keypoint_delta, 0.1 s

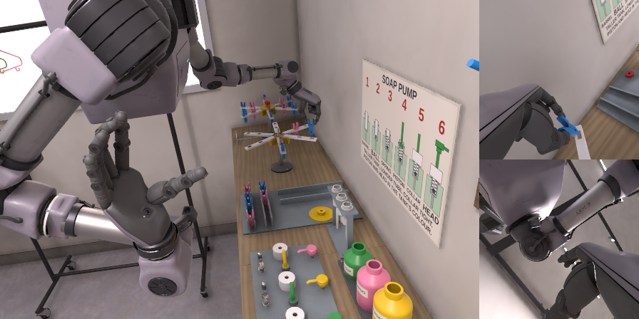R -124 161 385, 61 -75 -26, -75 -65 9, 96, tips 15 -12 123, 26 105 124, 5 106 125, -16 106 122, -40 102 103. L 224 510 1317, 0 100 0, -97 0 26, 10, tips 16 -28 124, 22 -61 125, 5 -45 63, -12 -43 56, -28 -40 51. Base. Camera 747, -6 44 90, 99 14 0

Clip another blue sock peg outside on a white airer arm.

R500500500t500500500i500500500m500500500r500500500 L500506500510500500490500505t503488497i499512495m500500500r500500500l500500500
